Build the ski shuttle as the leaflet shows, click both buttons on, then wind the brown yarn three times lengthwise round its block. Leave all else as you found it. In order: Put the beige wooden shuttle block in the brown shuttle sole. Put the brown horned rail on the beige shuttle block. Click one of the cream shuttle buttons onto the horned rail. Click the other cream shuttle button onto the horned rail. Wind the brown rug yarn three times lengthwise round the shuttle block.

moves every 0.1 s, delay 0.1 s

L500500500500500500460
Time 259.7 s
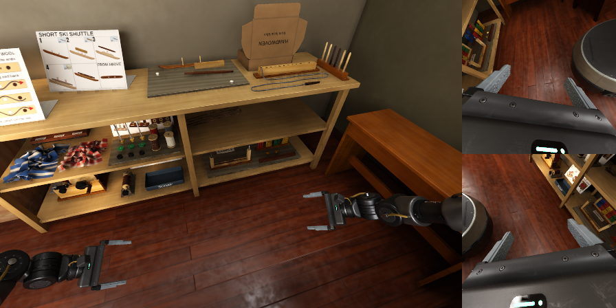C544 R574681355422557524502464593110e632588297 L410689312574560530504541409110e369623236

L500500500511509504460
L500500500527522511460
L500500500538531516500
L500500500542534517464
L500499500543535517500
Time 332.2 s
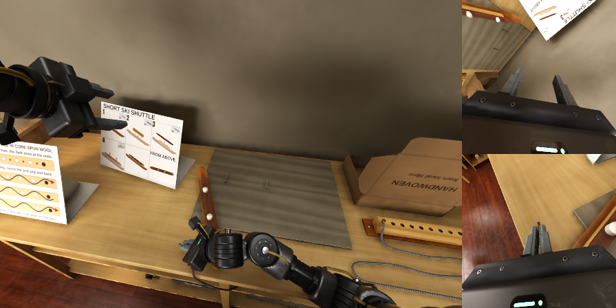C544 R461666322435568534547500588004e566643276 L441556341526562574441449563060e364513276

R497500556500511499500e483490522 L500500499487469463500
R498501557500511499500e483489523 L500500500492480475500
R497501556500511499500e482487524 L500500500497492490500
R498501556500511499500e481485525 L500500500
R497500556500511499500e479482525
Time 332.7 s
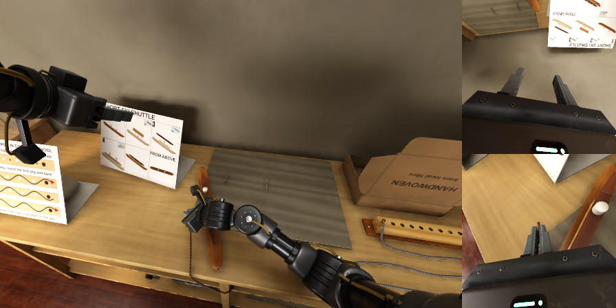C544 R460667351444570545563500577004e556636288 L441557341526562574412483545060e364513276

R497500555500511500500e478481525
R497501556500512499500e476478526
R498502556500511499500e473475526
R498502555500510499500e471472526 L501503501499500500514
R499503552500507500500e472469526 L505522502494497501500
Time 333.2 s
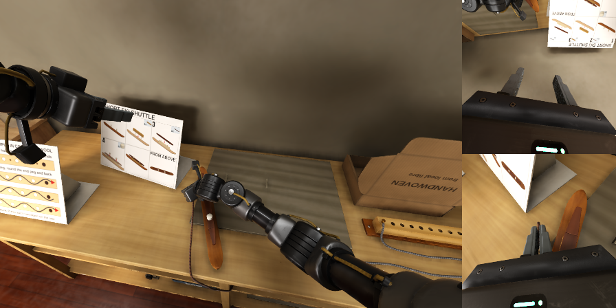C544 R458668380455571554577500564004e543624301 L441557341526562574412483545060e364513276

R500504548e472465525 L509542505488495502500
R506506545e475461525 L512553507485494502500
R513507540e479459526 L513556508484494502500
R524505529500498499500e500474519 L512556506485493502500
R533501516500497499500 L511554505485493502500
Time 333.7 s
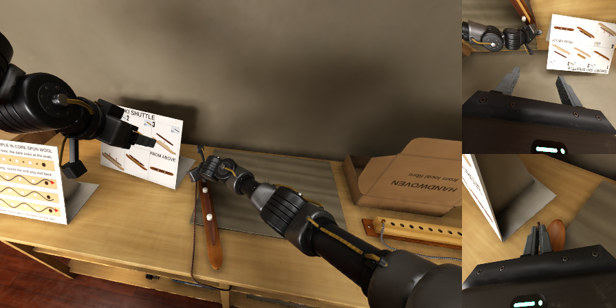C544 R462670401456571555578500563004e533607313 L446582344516579559408490539074e377517292

R540500506500496500500 L512553504485494502500
R540501497501495501500 L513552505485494502500
R534501483502494503500 L513553505485494502500
R527500468503492504500 L512554505485494502500e529526526
R521498457504491505500 L511554504484494502500
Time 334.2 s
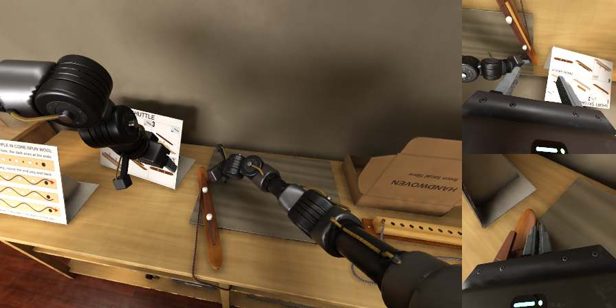C544 R480670396449568553572500570004e557618310 L452610347508593536405496530074e390530307

R517496453504490505500 L511551505485494502500
R512495449503490504500e541526469 L512551504485494502500
R508493446503490503500 L513552505485493502500
R506493445502491503500 L515551505485493502500
R506493445502491503500 L519548505486493502500
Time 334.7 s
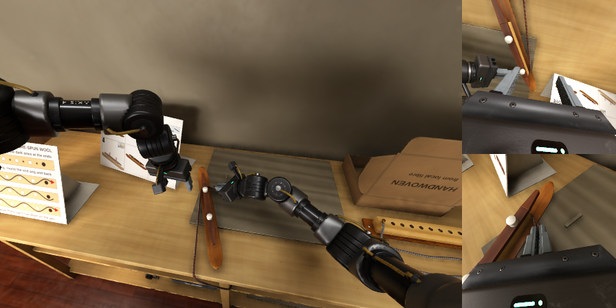C544 R487667370437562547559500580004e579630295 L459637350501600510402499519074e407547318

R506492444502491503500 L526544507490490501500e545531512
R505492445502491504500 L531540509495486500500e544528508
R502492450501492503500 L537535510499483500500
R498493456500494501500e512507479 L538529509500483500500
R494494461500496500500 L526518506501488500500
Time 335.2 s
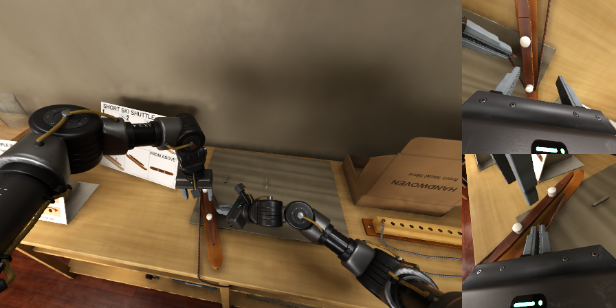C544 R489664344428558539548500588004e591635282 L475657354500600499400500495074e430563322

R493495465500497501500 L510507503
R495496478
R497498491500499500500
L500499500
hold
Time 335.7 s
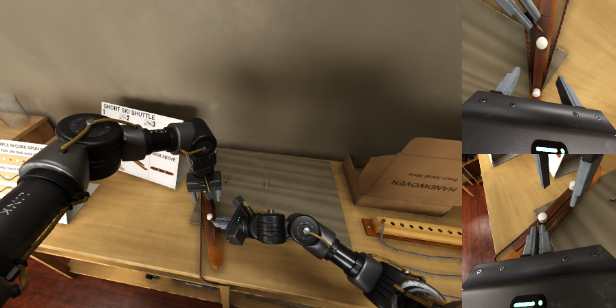C544 R487662334427557537545500589004e593637278 L478659355500600500400500491074e434565322

hold
hold
hold
L498500500
R500500500 L497500501
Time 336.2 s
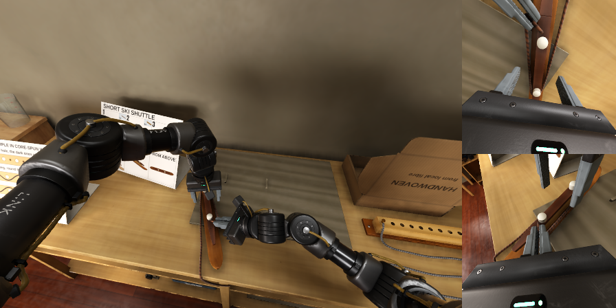C544 R487662334427557537545500589004e593637278 L478659355500600500400500491074e433565322

hold
hold
hold
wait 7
L500511499500494500500
L500523498500488500500
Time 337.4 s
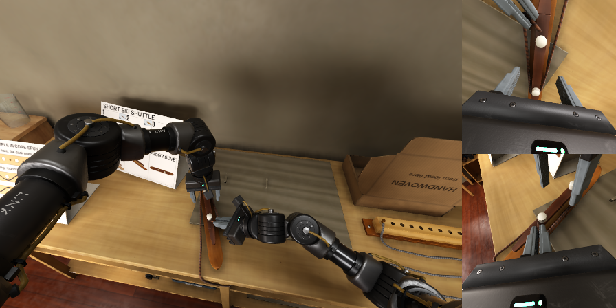C544 R487662334427557537545500589004e593637278 L477659355500600500400500490074e433566322

L500529497500486500500
L500527499500488500500
L500523499500493500500
L500518499
L500510499
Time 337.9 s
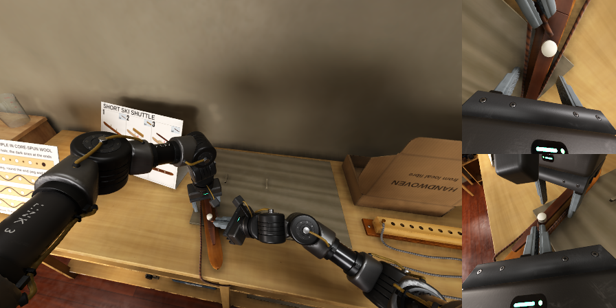C544 R487662334427557537545500589004e593637278 L477673354500600500404500472074e436576320

hold
L500500500
L500500500500500500460
L500500500500500500460
L500500500500500500460
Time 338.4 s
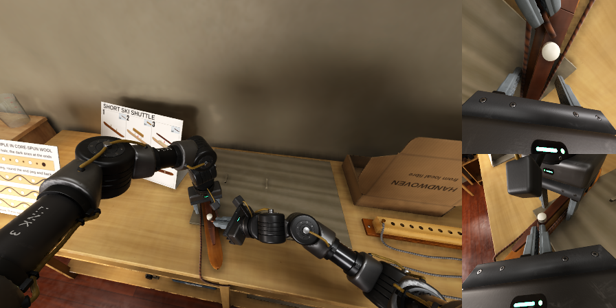C544 R487662334427557537545500589004e593637278 L477674354500600500404500472054e436576320

L500500500500500500460
L500500500500500500460
hold
hold
L499501500500500500500
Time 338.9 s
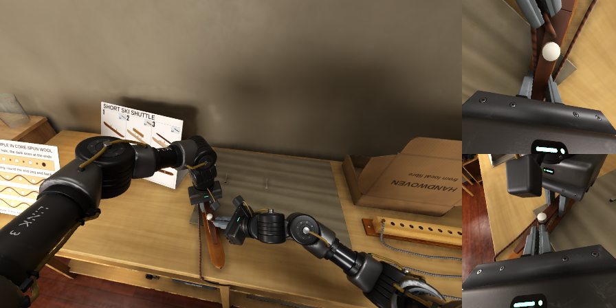C544 R487662334427557537545500589004e593637278 L477674354500600500404500472023e436576320

hold
hold
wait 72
R500500500500500500518
hold
hold
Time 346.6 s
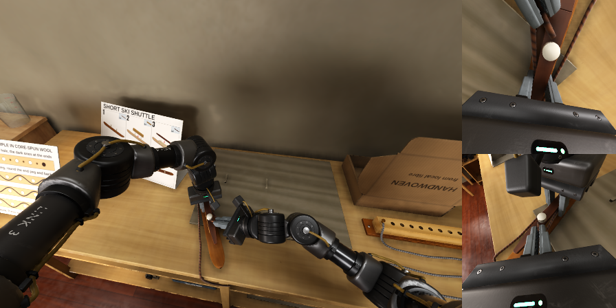C544 R487662334427557537545500589007e592637278 L477674354501600500404500472023e435576320

hold
hold
hold
R501499500
R515493497
R532486494500500500518
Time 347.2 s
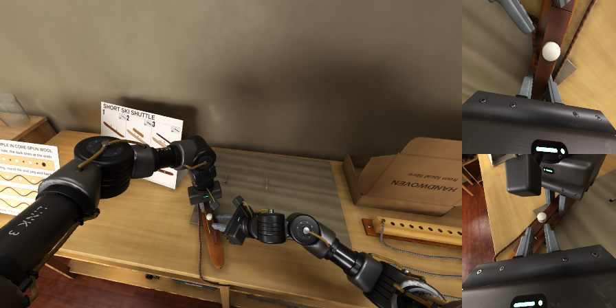C544 R487662334427557537545500589022e595636278 L477674354501600500404501472023e435576320

R544483492
R548485492499501500500
R549491492499502499500
R549497493499503499500
R550500492499503499500
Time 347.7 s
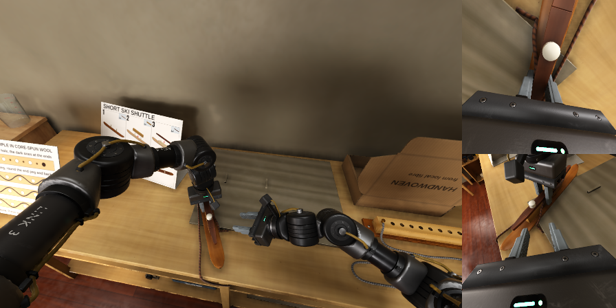C544 R511655330428558539547500588040e617626272 L477674354500600500404500472023e435576320

R550500493499504499500
R550500493500504499500
R549501493500503499500
R550501493499503499500
R550500493499504499500
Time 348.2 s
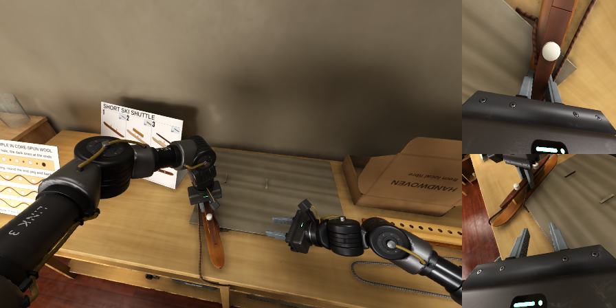C544 R537655326432560542553500585040e637611259 L477674354500600500404500472023e435576320

R550500492499504499500
R548501493500504499500 L500500500
R534501496 L502491507506500499500
R515500498500501499500 L505479515513500498500e480494501
L507473522518500497500e474498499
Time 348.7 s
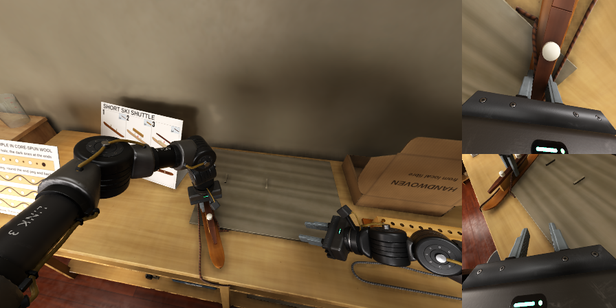C544 R558655323435561545557500582040e648595251 L477672356501600506404503473023e431575320

L507476522519501497500e478503498
L508477512518505498500e478504497
L511476500516510500500
L513476492515513502500
L515477490514514503500
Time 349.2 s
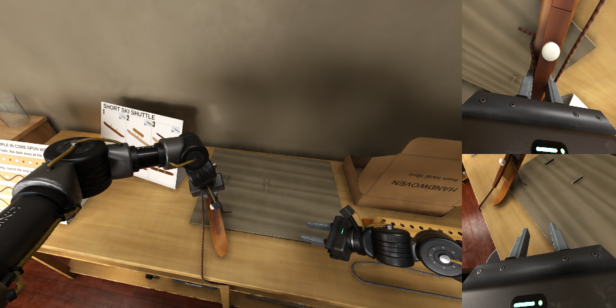C544 R558655323436562545558500582040e649595251 L482659362506593536402512484023e422575319

L516479489513514504500
L517483490511516506500
L512489493508526513500
L506495497506537521500e512480504
L500499499505544526500e510476504
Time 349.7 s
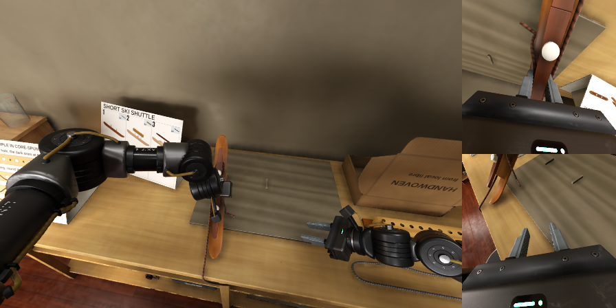C544 R558655323436562545558500582040e649595251 L489651357509586550403498522023e425568321

L500500500505546528500
L499499500505547528500
L499499500505546527500e509480502
L500499499505547527500
L500499500505546527500e513478501
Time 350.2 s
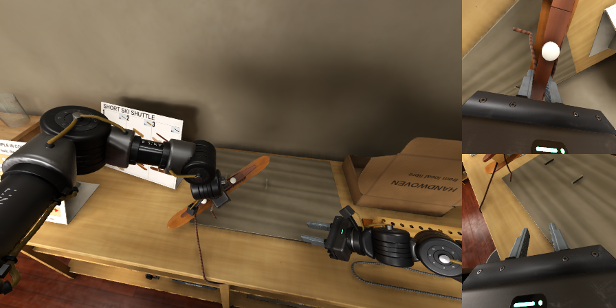C544 R558655323436562545558500582040e649595251 L489651357509586551461456581023e431557322

L500499499505547528500
L500499500505547528500
L500499499505547528500e509490500
L499499500505546527500e504494500
L499499500505546527500e501497500
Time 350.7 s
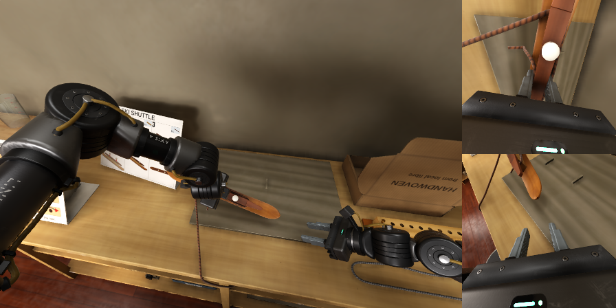C544 R558655323436562545558500582040e649595251 L489651357509586551555453569023e436550322

L500499500505546527500e501499500
L500500499505547528500e497505500
R500500500 L500499499505547528500
L500499500505546527500e501498500
L500499500505546527500e498501500
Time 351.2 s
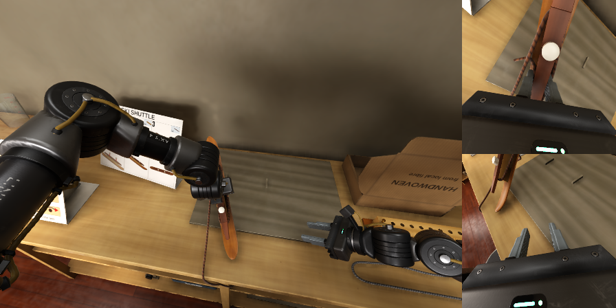C544 R558655323436562545558500582040e649595251 L489651357509586551600492497023e437549322

L500499500505547527500e499499500
L499499500505547527500e499498500
L500500499505547527500e499502501
L500499500505546527500e499502501
L500500500505547528500e501500500
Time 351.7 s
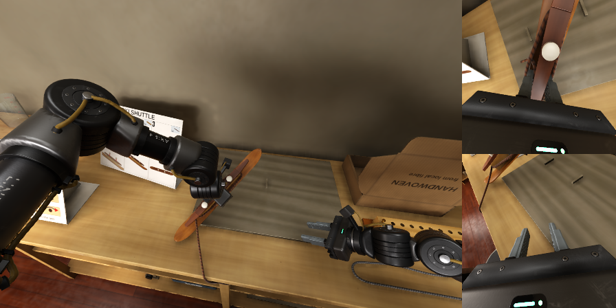C544 R558655323436562545558500582040e649595251 L489651357509586551557537427023e436550322

L500499500505547528500e499501500
L500499499505547527500e500500501
L500499500505546527500e501498500
L499500500505546527500e500499500
L500500500504545527500e503498500
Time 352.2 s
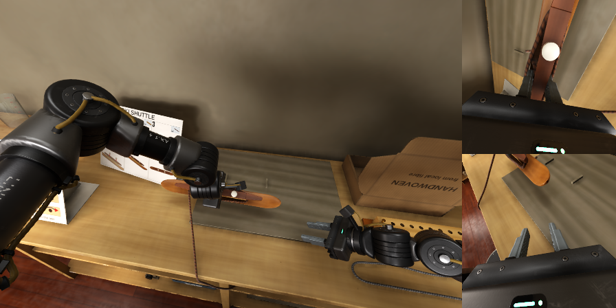C544 R558655323436562545558500582040e649595251 L490651357509586551465550421023e436549322

L499507501498535520500
L498517504489520512500
L495524506484510507500
L492525507482507506500
L490525508482507506500
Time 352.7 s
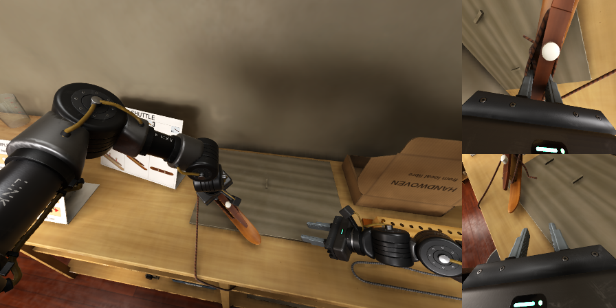C544 R558656323436562545558500582040e648596251 L488659359507594534422526443023e439553322

L490524507482507506500
L494516504488505503500
hold
L499500500
hold
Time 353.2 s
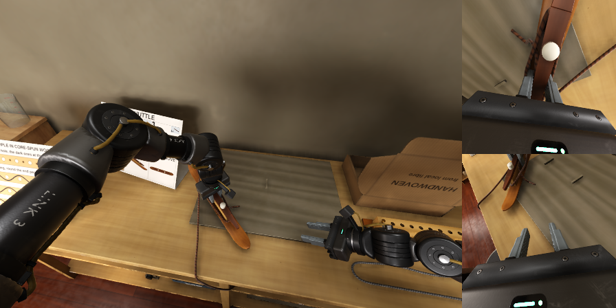C544 R558656323436562545558500582040e648596251 L485667361503599513417509446023e445560321

hold
L496510503493503502500
L493520506487506504500
L494519505489505503500
L497511502
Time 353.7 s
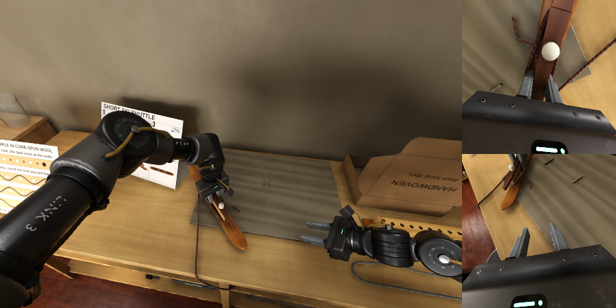C544 R558655323436562545558500582040e649596251 L483673363500600501414501449023e453568319

L497504500
hold
hold
hold
hold
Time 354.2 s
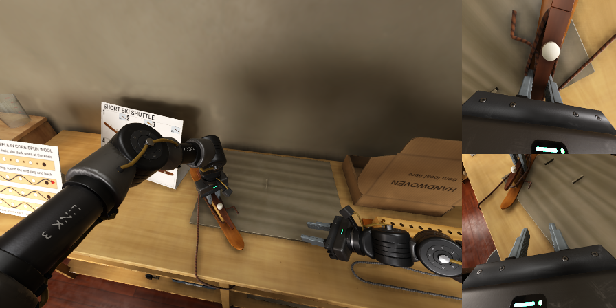C544 R558655323436562545558500582040e649596251 L483674363500600500413500450023e453568319

hold
hold
hold
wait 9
L499502500500500500510
L499503500500500500507
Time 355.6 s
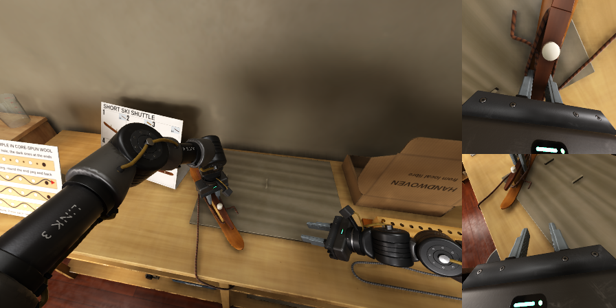C544 R558655323436562545558500582040e648596251 L482674363500600500413500450023e453568319

hold
hold
hold
L501492499
L500482499500500500507
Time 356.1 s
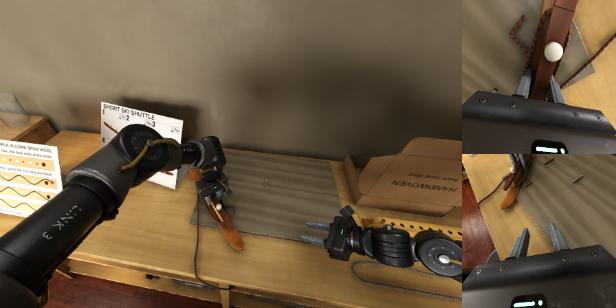C544 R558655323436562545558500582040e648596251 L482675363500600500413500450030e453568319

L500473500
L499469500500499500524
L499475500500486500500
L500488500499464500500
L500498500499448500500
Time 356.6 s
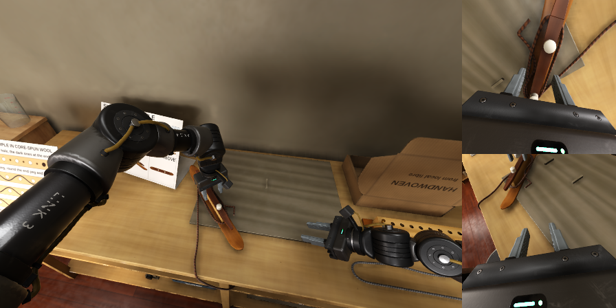C544 R558655323436562545558500582040e648596251 L482662363500600501421500439054e449559321

L499501500500443500500
L499500500500443500500
L500500499500443500500
L500500500500443500500
L500500500500443500500
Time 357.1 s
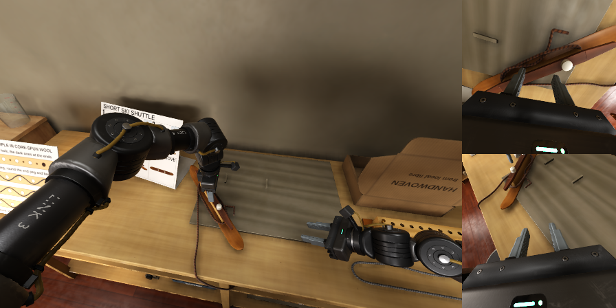C544 R558655323436562545558500582040e649596251 L482662363500600500509500400054e447566321

L500500500500443500500
L500500500500443500500
L500501500500443500500
L500500500500442500500e500504499
L500500499500442500500
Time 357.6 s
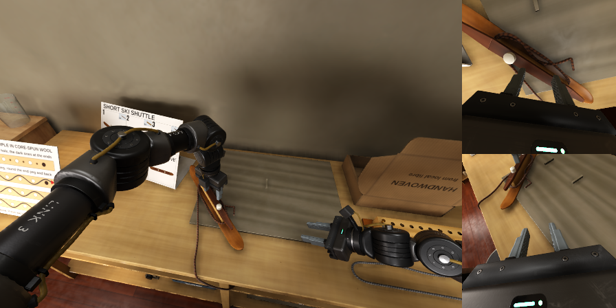C544 R558655323436562545558500582040e649596251 L482662363500600500590500455054e446571320

L500499500500443501500e501499499
L500500500500443500500e500498500
L500499500500444500500e501496501
L499500499500442500500e500498501
L500500500500442500500
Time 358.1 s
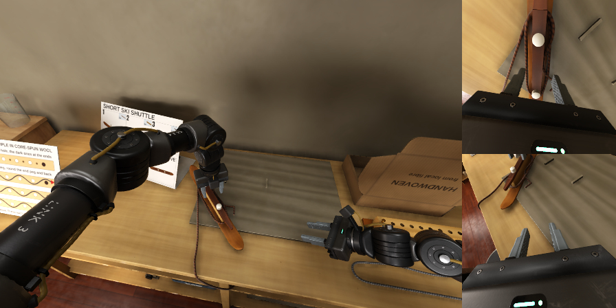C544 R558655323436562545558500582040e648596251 L482662363500600500585500552054e446571320

L500500500500442500500e501501500
L500500500500442500500e501499500
L500500500500443500500e500498500
L500500499500443500500
L500500499500443500500e500501500
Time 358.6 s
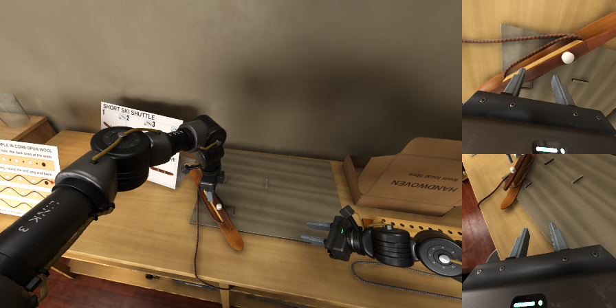C544 R558655323436562545558500582040e648596251 L482662363500600500499500600054e446571320

L499500500500443500500e500498500
L500499500500444500500e500498500
L500500500500443500500e501500500
L500500500500443500500e501500500
L500500500500443500500e499498499
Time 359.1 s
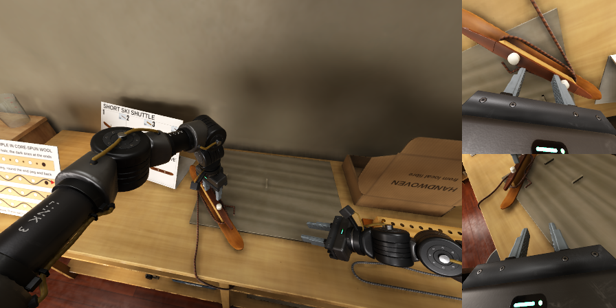C544 R558655323436562545558500582040e648595251 L482662363500600500415500552054e447571320

L500500499500443500500
L500500500500443500500
L499507500500456499500
L499517500500479500500
L500518500
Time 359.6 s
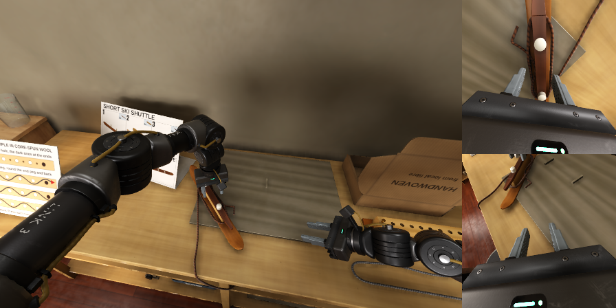C544 R558655323436562545558500582040e648595251 L482664363500600500406500467054e447575319

L501509500
hold
L499500499500500500460
L499500500500500499460
L499500500500500499460
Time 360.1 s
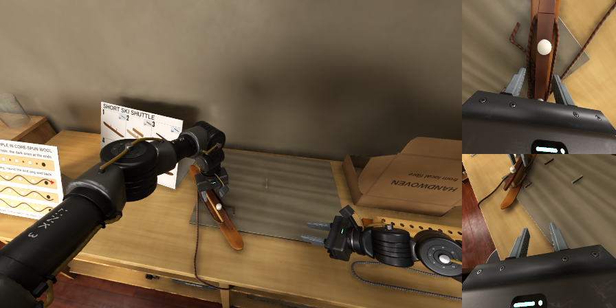C544 R558655323436562545558500582040e648595251 L482668363500600500406500465054e449577318

hold
L500499500500500500462
hold
hold
L500500500
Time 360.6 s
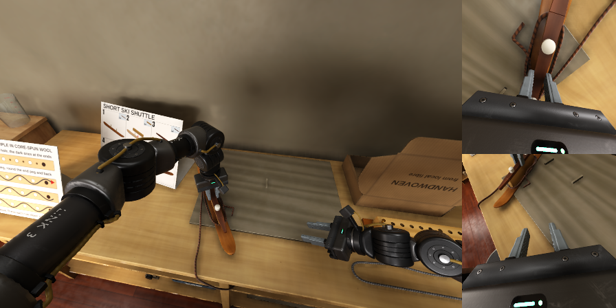C544 R558655323436562545558500582040e648595251 L482667363500600500406500465021e448577318

hold
hold
hold
hold
hold
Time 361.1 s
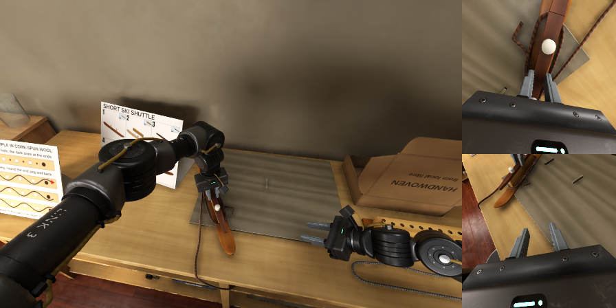C544 R558655323436562545558500582040e649595251 L482668363500600500406500465021e448577318

hold
L500490498506503500500
L501480496512505499500e452498504
L500475495516506497500e447498503
L500477494517507497500e455497500
L503477492518509498500
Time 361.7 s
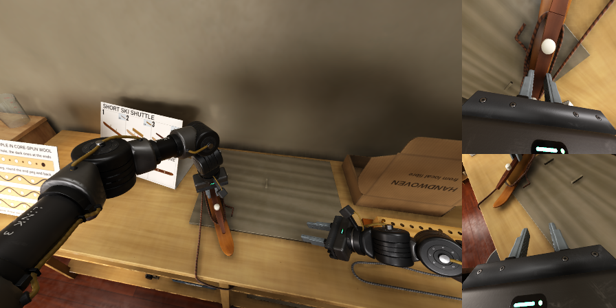C544 R558655323436562545558500582040e649595251 L482661362503599517404507472021e429576319

L507477490517511500500
L508478488515512502500
L509479488513513503500
L510480488513515504500
L511482488512516506500
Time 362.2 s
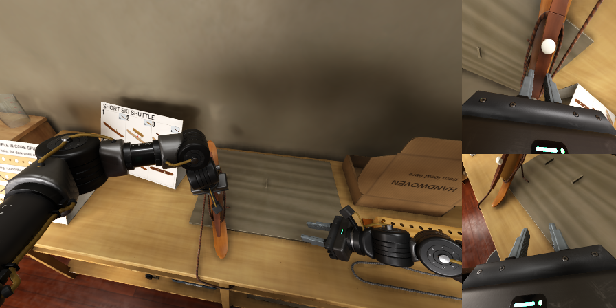C544 R558655323436562545558500582040e648596251 L486649357508590543401511495021e422572320

L509487490509523511500
L505493495507536520500e508483503
L502498499506546526500e505480503
L500500500505549529500
L499500500505549529500
